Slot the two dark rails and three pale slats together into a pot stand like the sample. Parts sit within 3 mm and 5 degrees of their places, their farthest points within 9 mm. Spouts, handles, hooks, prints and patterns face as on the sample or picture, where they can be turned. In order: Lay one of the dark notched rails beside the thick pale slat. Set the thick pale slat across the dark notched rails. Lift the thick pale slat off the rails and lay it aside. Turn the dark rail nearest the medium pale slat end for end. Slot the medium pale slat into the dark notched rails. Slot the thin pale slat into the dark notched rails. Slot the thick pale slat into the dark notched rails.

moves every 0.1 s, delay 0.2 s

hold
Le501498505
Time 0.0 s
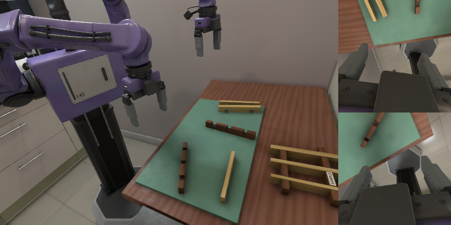C531 R477574367500600500424500435094e394504361 L534553444500600500424500435094e451485450

Le502494514
Le503491520
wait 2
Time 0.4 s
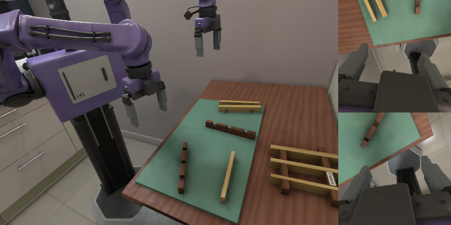C531 R477574367500600500424500435094e394504361 L534553444500600500424500435094e452484451

hold
hold
hold
B507500492
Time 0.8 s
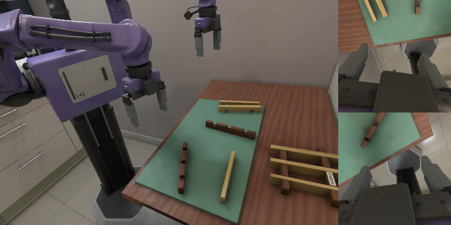C531 R477574367500600500424500435094e394504361 L534553444500600500424500435094e452483455

B521500475
B538499456
R502503493 L503502492 B548498444
B550497442
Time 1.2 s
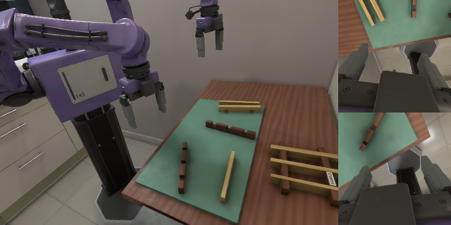C531 R475573358501600499420500440094e393504355 L537553432500600499420500440094e457483446

B542498451
B528499470
hold
R499496509 L498497511
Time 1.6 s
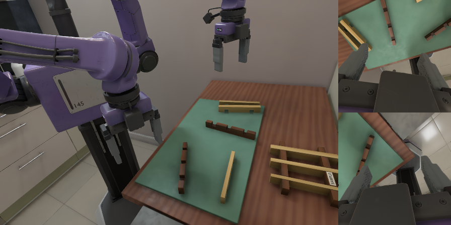C531 R472575329500600501412501452094e390504341 L544554393500600501413500451094e466483422

R500497507 L499498508
hold
hold
hold
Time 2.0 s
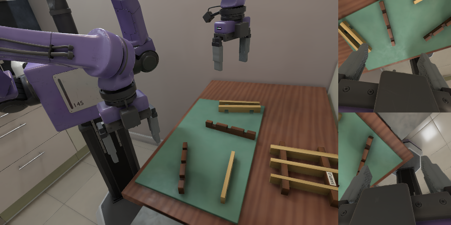C531 R472573333500600500413500452094e390504341 L544553397500600500413500451094e466483423

hold
hold
hold
hold
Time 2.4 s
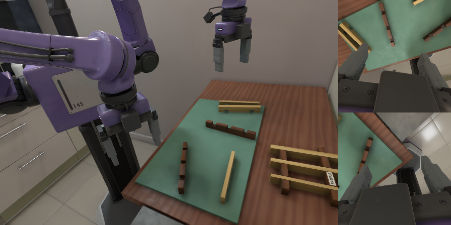C531 R472574332500600500412500452094e390504341 L544553396500600500413500451094e466483422

hold
R498500497 L498504495500501500460
R496500495500501500500 L494509490500503500460
R493500490500503500500 L488519480500507500460
